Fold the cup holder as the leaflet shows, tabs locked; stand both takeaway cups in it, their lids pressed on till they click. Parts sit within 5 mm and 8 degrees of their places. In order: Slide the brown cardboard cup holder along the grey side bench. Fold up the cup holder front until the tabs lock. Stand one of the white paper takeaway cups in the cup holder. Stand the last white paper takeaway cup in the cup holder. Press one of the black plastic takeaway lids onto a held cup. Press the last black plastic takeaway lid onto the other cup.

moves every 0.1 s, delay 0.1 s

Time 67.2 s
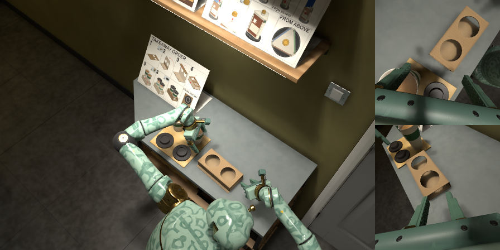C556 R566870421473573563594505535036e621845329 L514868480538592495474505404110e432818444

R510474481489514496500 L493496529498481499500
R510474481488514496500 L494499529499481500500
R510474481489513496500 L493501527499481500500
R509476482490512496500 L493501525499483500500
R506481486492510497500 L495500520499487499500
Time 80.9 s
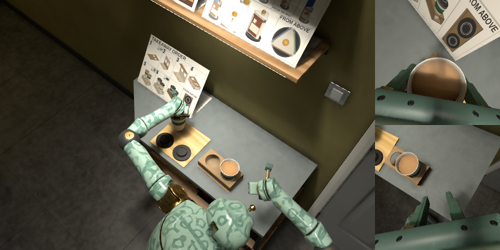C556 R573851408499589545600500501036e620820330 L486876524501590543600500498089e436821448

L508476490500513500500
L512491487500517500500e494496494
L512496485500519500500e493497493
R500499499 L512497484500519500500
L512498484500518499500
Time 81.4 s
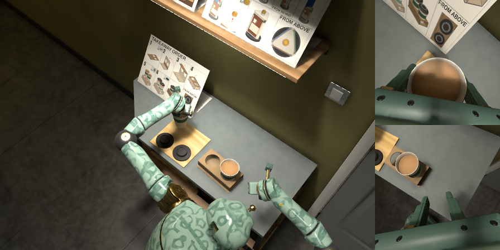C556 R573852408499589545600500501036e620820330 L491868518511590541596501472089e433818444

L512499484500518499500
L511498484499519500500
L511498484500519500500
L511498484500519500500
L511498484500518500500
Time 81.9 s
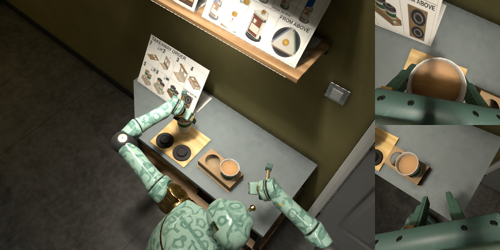C556 R573851408499589545600500501036e620820330 L497868510525590535581501441089e430817442

L512498484500518500500
L511498483499519500500
L511498483499519500500
L511498483500518500500
L511498483500518500500
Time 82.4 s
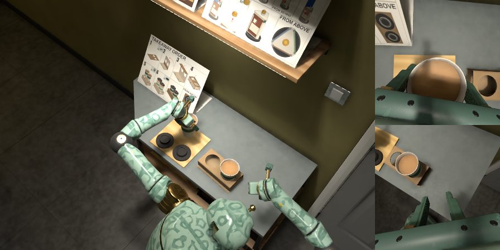C556 R573851408499589545600500501036e620820330 L504868502535591524556501417089e430817441

L510498484500519499500
L510498484500519499500
L510498483500518500500e502507504
L510498483500518500500
L510498484500519500500
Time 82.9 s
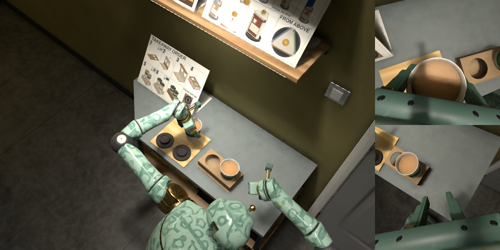C556 R573851408499589545600500501036e620820330 L509868493541591511524501403089e430819442

L510499483499519500500
L510499483499518500500
L509498484500517500500
L508498487500515500500
L506498490500511500500
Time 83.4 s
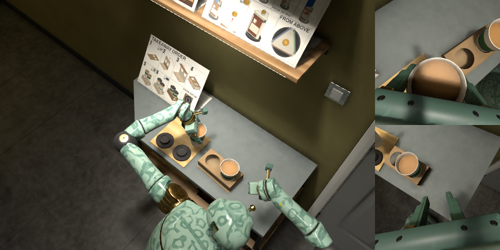C556 R573851408499589545600500501036e620820330 L515868485542591496491500400089e433821446

L503498494500507500500
hold
hold
L499498499
hold
L502498496
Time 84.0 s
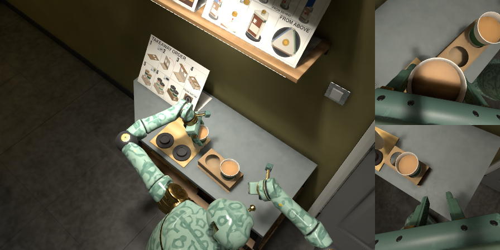C556 R573851408499589545600500501036e620820330 L516868483541591493482500402089e434822446

L507498490
L514498482
L519498476
L522498472
L524498471
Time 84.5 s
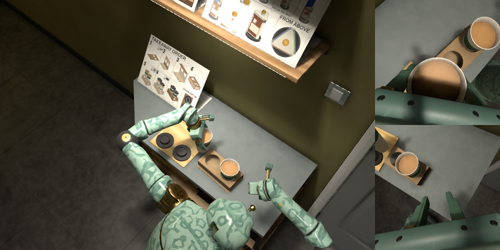C556 R573852408499589545600500501036e620820330 L523868475541591493483500402089e436824448

L523500472
L521505474
L515512480
L508518489
L502522496
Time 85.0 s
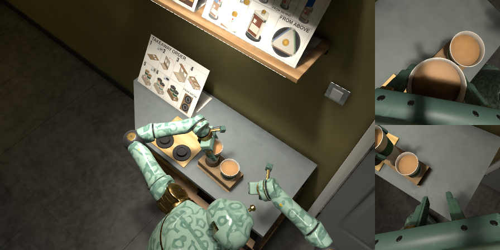C556 R573852408499589545600500501036e620820330 L534872463541591493483500402089e441829452

L500523498
L499521499
L499516499
L499512500
L499511499
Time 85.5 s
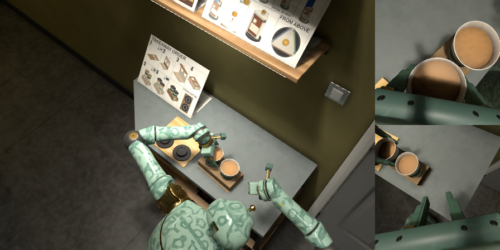C556 R573851408499589545600500501036e620820330 L534883462541591493482500402089e441830452

L499507499
L499505500
hold
hold
L500499500500500500500
hold
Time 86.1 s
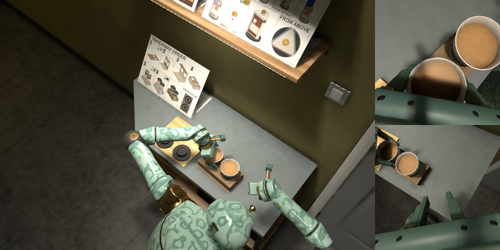C556 R573851408499589545600500501036e620820330 L534885462542591493482501402089e441830452

hold
hold
hold
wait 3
L500498499500500500517
L500499499
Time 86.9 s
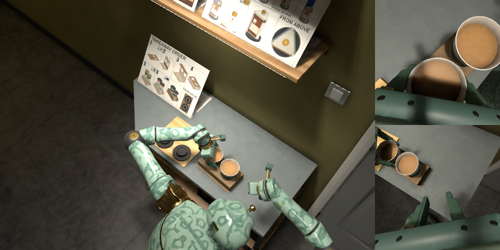C556 R573851408499589545600500501036e620820330 L534885462541591493482501402091e441830452

hold
hold
hold
L498496500
L495490501
L492478502500499500500
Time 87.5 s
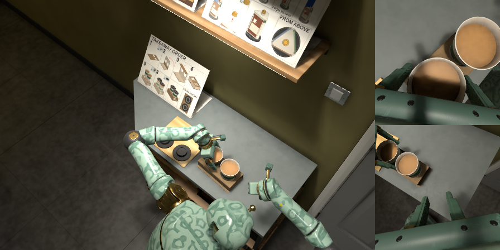C556 R573852408499589545600500501036e620820330 L534884462542591493482501402106e440830452

L488465503500497500500
L483466504499493501500
L479478506499487501500
L477491508499482501500
L477497508500481501500
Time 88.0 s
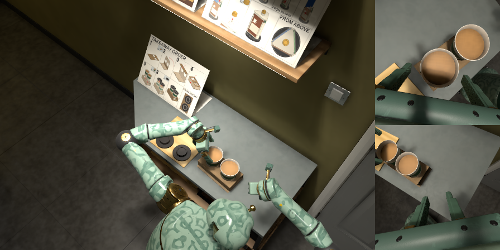C556 R573851408499589545600500501036e620820330 L525871465542591498497500400106e434821446

L477500508500481501500
L477501508499481501500
L477502508499481501500e489492484
L477504508499481502500e490492485
L477507508500481502500e491491485
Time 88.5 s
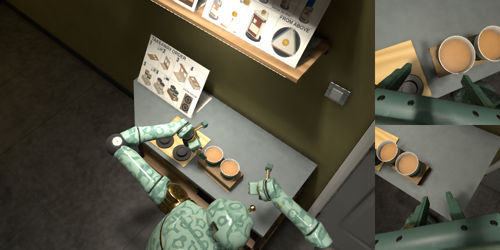C556 R573851408499589545600500501036e620820330 L512872470538592513535499406106e426811435

L477509508500481502500
L476510508500481501500
L476511508499481501500
L476513507500481501500
L476515507500481502500
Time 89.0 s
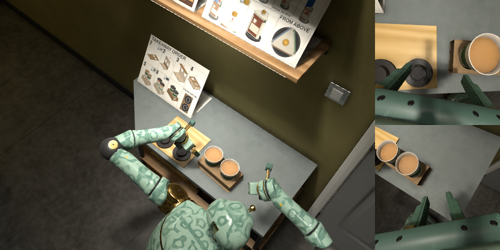C556 R573851408499589545600500501036e620820330 L500878474529593524566499424106e422807428

L477515507500481502500
L477515507499482501500
L481513505500485501500
L486509504500489501500
L492505502500493501500
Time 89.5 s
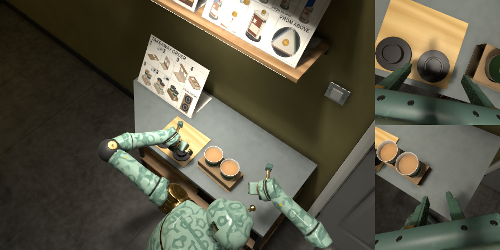C556 R573851408499589545600500501036e620820330 L489885477520593530585499447106e422806426

hold
L499500499
hold
L499499500500500500468
L500504501
L502511502
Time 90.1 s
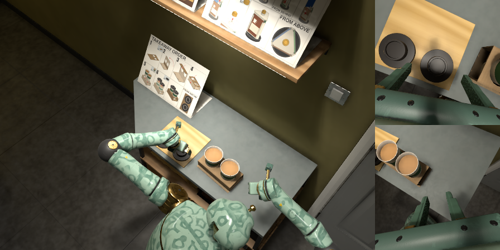C556 R573851408499589545600500501036e620820330 L488886478518593531586500449104e422806426

L504519505501501500500
L505525507e505516517
L505525506
L503519504
L501511501
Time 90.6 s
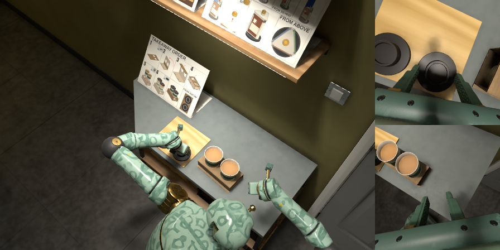C556 R573851408499589545600500501036e620820330 L490896481519593531586500449074e424811433

hold
hold
L499500500500500500474
hold
hold
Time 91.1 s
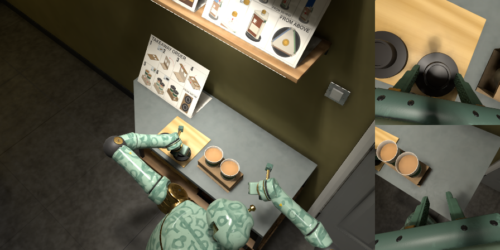C556 R573851408499589545600500501036e620820330 L491899481519593531586500449055e425813434

hold
L500498499
L500491499
L500481500
L500469500
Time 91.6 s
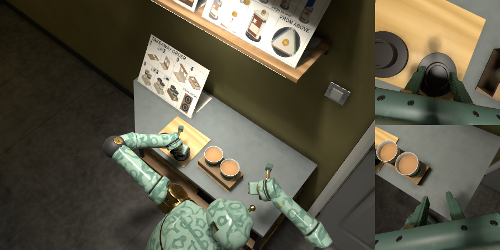C556 R573852408499589545600500501036e620820330 L491898481518593531586500449051e424812434

L502460499
L508456495500502500500
L515456489500504500500
L524462483500507500500
L533468477500509500500
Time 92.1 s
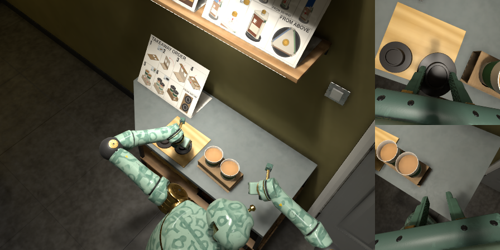C556 R573851408499589545600500501036e620820330 L495875478519593531584501445050e423805428

L539475474499510500500e511508519
L541481471499510499500
L543488470500511499500
L541493471500510500500
L531497478499508500500
